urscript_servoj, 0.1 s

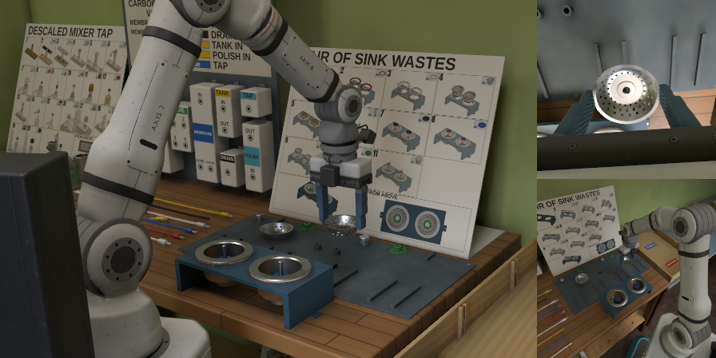R joints 34 23 109 0 48 -10, 469 -279 130, 1 -1 -100, -40 -92 1, 74. Torso joints 512. Camera -828 -525 618, 92 27 -29, 27 -96 -5
servoj([0.5951, 0.4022, 1.8972, -0.0071, 0.8308, -0.1805])
rq_move(84)
set_torso([0.512])

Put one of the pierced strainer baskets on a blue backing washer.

servoj([0.5741, 0.2887, 2.0765, -0.0066, 0.7712, -0.1604])
rq_move(97)
